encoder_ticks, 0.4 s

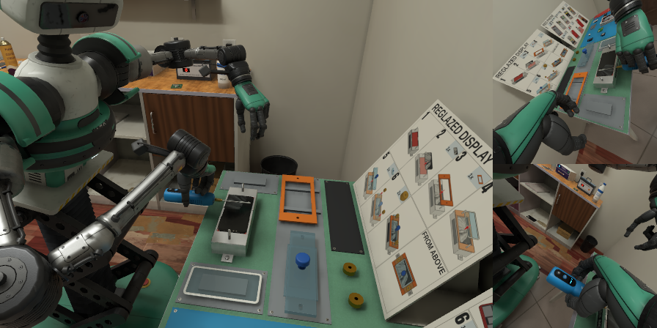R joints 62 46 -55 122 92 -77 -26, 363 -38 40, -14 0 -99, -6 100 1, 26, tips 15 26 123, 23 68 125, 6 68 124, -8 33 86, -21 39 94. L joints 90 74 -70 123 90 -61 3, 481 184 122, 1 -1 -100, -70 71 -1, 42, tips 15 -18 124, 24 -75 125, 6 -76 125, -10 -40 66, -21 -39 60. Torso joints 170. Base. Camera 595 -656 513, -12 85 -51, 99 15 1
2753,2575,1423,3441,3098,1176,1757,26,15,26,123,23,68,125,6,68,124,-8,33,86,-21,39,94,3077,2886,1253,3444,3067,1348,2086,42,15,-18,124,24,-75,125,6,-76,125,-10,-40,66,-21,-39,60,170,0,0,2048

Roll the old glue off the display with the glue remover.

2755,2566,1420,3433,3103,1171,1761,11,16,52,114,22,56,121,6,56,121,-10,37,93,-20,39,94,3077,2886,1253,3444,3067,1348,2086,43,15,-19,124,24,-75,125,6,-76,125,-10,-40,66,-21,-38,59,170,0,0,2048
